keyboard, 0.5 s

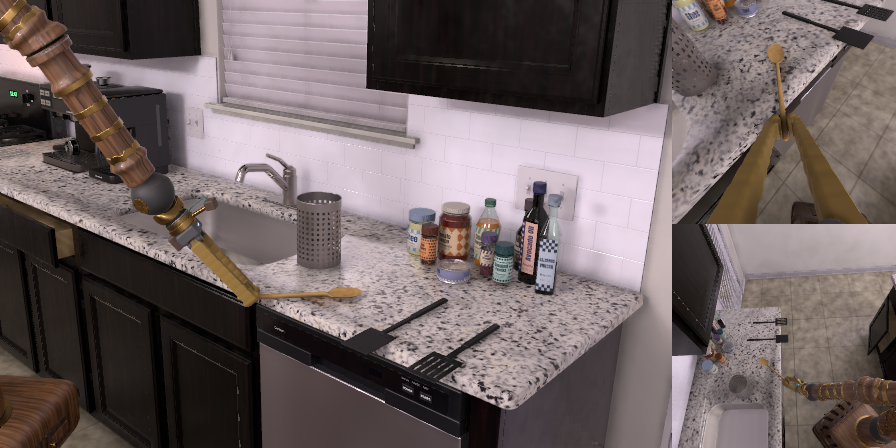R -197 670 1531, 64 77 6, 9 1 -100, 12. Camera 684, 0 31 95, 100 -1 0

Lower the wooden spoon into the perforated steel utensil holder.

> d26 r81 w7 i1 q10 l1 x2
